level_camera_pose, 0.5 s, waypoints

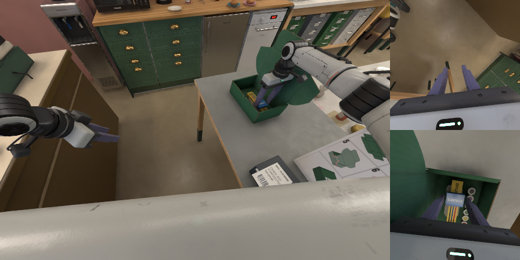R 359 497 497, 0 100 0, -94 0 -34, 68. L -319 418 250, 7 92 39, -83 -17 54, 44. Base. Head -5 57. Camera 548, 0 84 54, 100 0 0
R590624374500600500406500466068 L420605312507592539417483554044 B500500500 E500500

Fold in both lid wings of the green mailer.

R579605367500600501406500465068
